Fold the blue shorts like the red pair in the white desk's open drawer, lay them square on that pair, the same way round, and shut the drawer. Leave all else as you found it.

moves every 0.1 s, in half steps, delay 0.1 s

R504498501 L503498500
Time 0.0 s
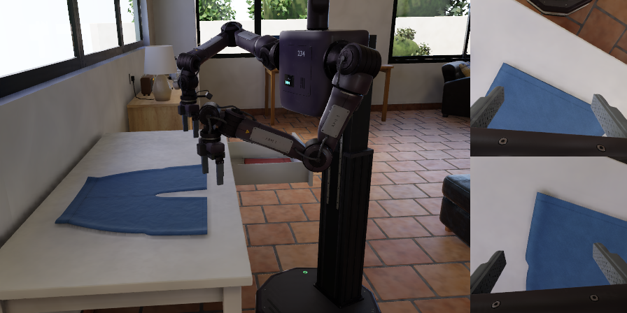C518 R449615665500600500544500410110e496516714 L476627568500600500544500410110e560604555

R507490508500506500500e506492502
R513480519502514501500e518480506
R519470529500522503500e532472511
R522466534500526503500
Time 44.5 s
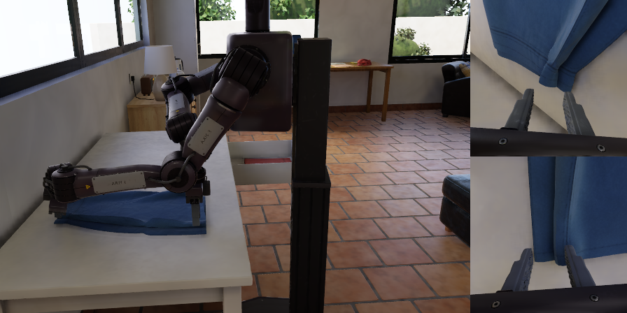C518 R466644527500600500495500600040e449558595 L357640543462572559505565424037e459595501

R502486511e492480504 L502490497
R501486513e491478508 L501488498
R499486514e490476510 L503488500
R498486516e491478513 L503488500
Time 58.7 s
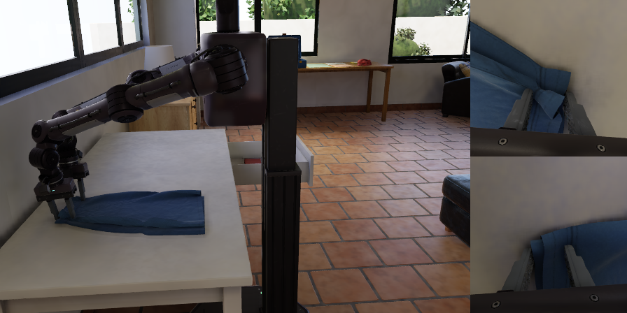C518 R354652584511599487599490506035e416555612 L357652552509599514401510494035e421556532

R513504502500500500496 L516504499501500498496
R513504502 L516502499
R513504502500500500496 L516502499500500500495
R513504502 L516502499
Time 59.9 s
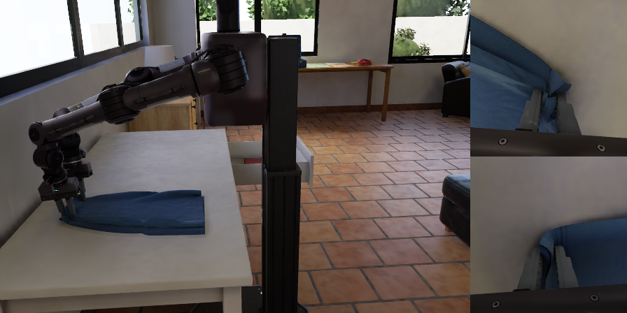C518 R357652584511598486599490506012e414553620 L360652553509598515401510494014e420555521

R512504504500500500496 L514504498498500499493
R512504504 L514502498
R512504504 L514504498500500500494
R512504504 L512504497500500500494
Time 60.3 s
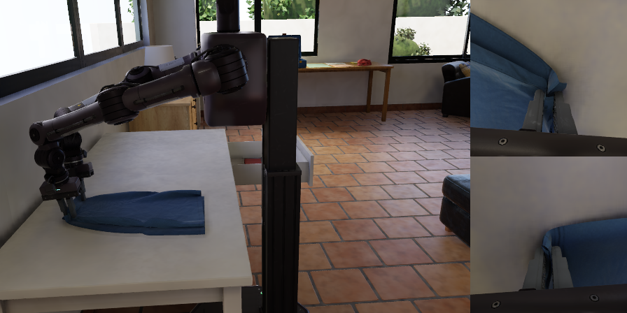C518 R358652584511598486599490506008e413552623 L361652553509598515401510494010e420555518

L512504497498500499495
R510504503
hold
hold
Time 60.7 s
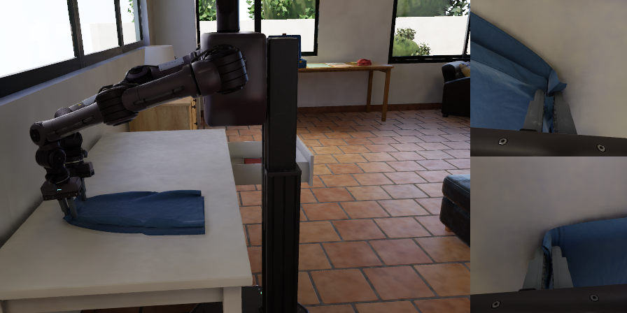C518 R359652584511598486599490506008e413552624 L362652553509598515401510494010e420555518

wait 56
R509502504 L510502497
hold
R508500503502500501500 L510500497499502502500
R509496504 L510498497
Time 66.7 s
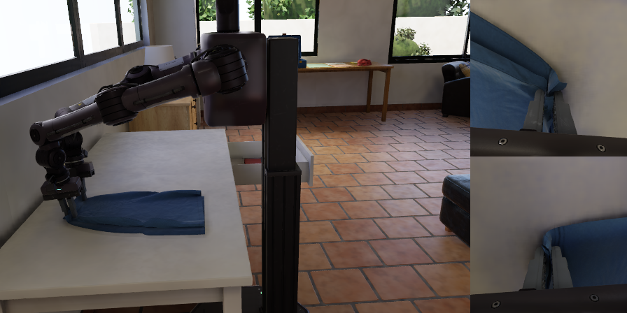C518 R359652584511599486599490506008e413552625 L362652553509599514401510494010e420554517

R510494503 L510496497
R510490503 L511492498500500500500
R509488504502500501500 L511488498500500503500
R508486503500500503500 L510486497
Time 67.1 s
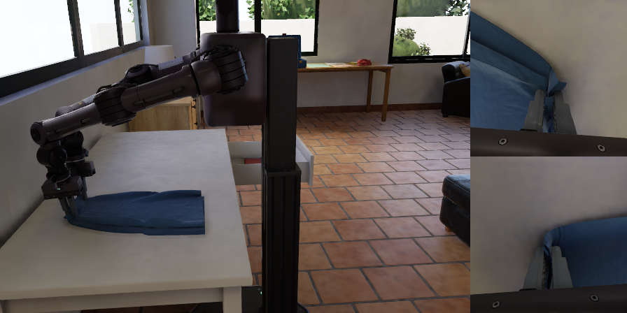C518 R360650585510599487599491506007e412551628 L363650553508599515401509494010e420554512

R509480502501500506500 L510482497499500504500
R510472503500500507500 L510474500500500507500
R510464503500500507500 L512464501498500509500
R512460501500500507500 L513460499498500509500
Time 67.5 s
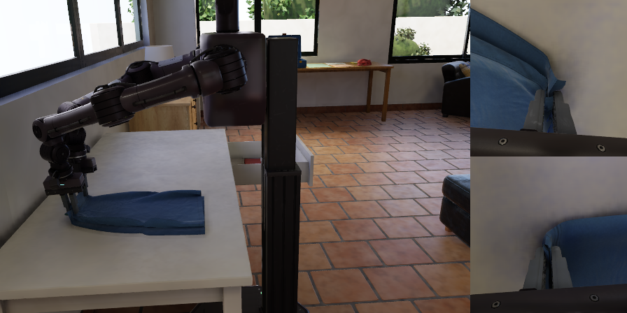C518 R361646585506599487600495506007e411547637 L364646553504599514400505494010e421551504

R514456501498500509500 L516458499500500507500
R516456502499500512500 L516456499500500510500
R518452503499500512500 L519452501499500512500
R523450502499500512500 L523450502499500512500
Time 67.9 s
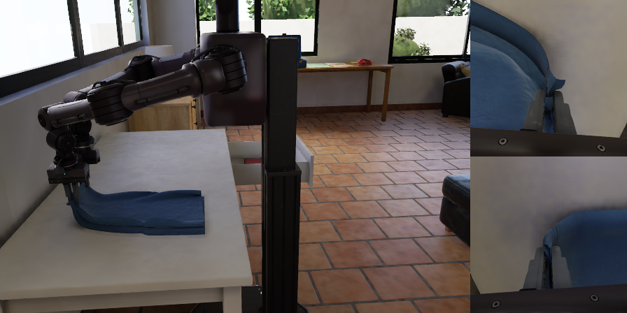C518 R363637585498599486600502506007e412543648 L367637553497599514400497494010e423548494

R526450502501500513500 L526450502501500513500
R529450501501500513500 L528450503499500514500
R529452501499500512500 L530452500498500513500
R530454502498500513500 L532456501499500512500
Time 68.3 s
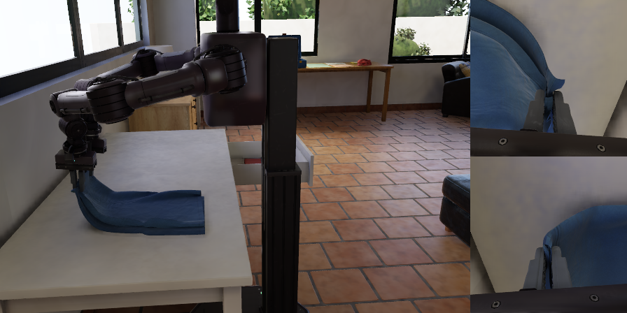C518 R369626585489598486599512506007e414538657 L372626553486598513401487494010e426545485

R533460502499500512500 L532458504499500512500e508474479
R533462502499500512500 L533462502499502512500e507462480
R535466503500500510500e509480519 L534466500500502510500e509470482
R535470503500500510500 L534470500500500510500e510484483
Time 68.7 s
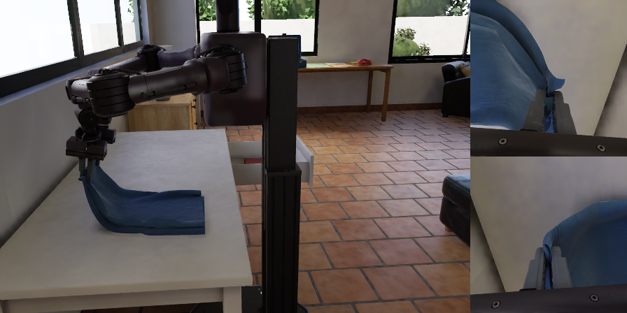C518 R376617586480597485598521506007e417534664 L379617553478597513403478495010e429538480

R532474501500500510500 L532474501498500509500e506480485
R529478501501500508500 L529478501500500507500e504470491
R526480502500500507500 L528480503500500507500
R526482502500500507500 L526482502500500507500
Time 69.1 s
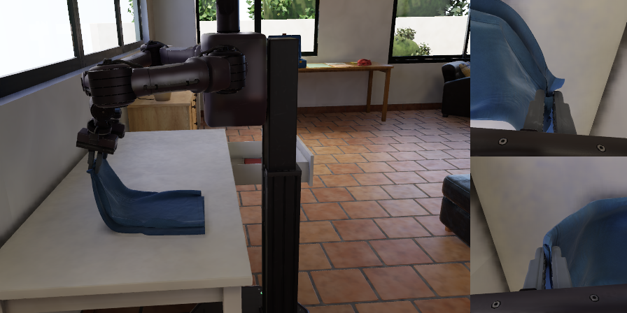C518 R382612586473595485596528506007e418532667 L385612554471595513404472495010e430533477

R524486501501500506500 L523486502498500506500
R522488501501500506500 L522488501499500504500
R519490501499500504500 L519490501501500506500e500490497
R516492502499500504500 L517492500501500506500e504488495
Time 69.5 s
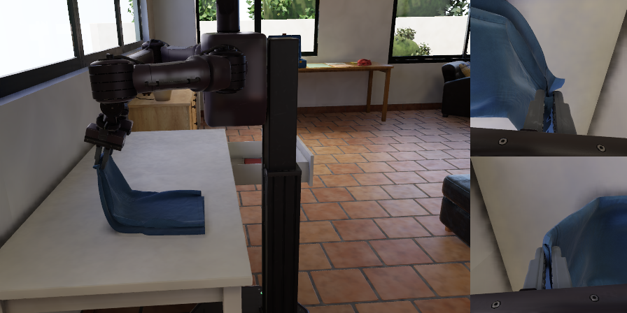C518 R387609586469594485594532506007e419531668 L390609554467594512405468495010e431532476

R512496501 L512494501e500490500
Le499498502
hold
R500498500
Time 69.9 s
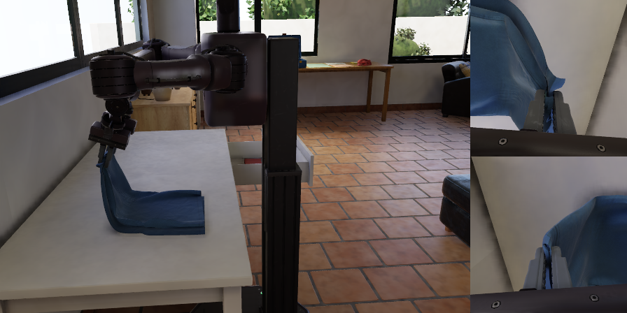C518 R388609586467593485594534506007e419531669 L391609554466593512406466495010e432531475

hold
hold
hold
L501498498
L500498500
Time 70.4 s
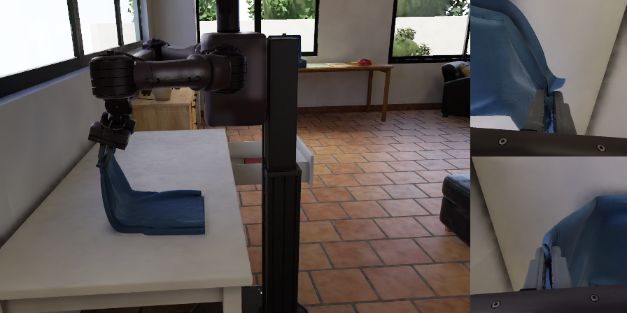C518 R388608586468593485594534506007e419531669 L391609554466593512406466495010e432531475

hold
hold
L503498500
hold
B495500500
